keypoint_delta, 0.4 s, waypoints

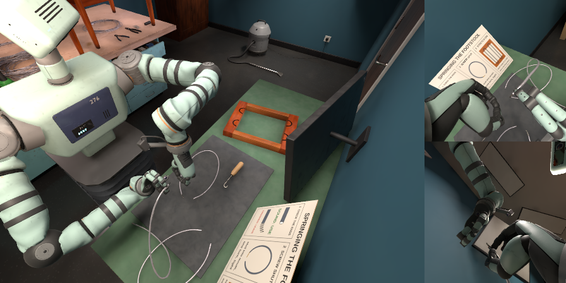R -122 509 269, 77 -26 -58, -20 -97 17, 0, tips 15 31 91, 16 42 92, 5 36 59. L -92 518 309, -34 92 18, -67 -37 64, 0, tips 14 -33 90, 17 -42 90, 6 -37 56. Base. Camera 834, 1 76 66, 100 -1 0

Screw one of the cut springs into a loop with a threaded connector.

R493491493507511506505501506t500506496i501496498m500500500 L503499504499501499505503493t501498499i500501499m500500501 B500500500
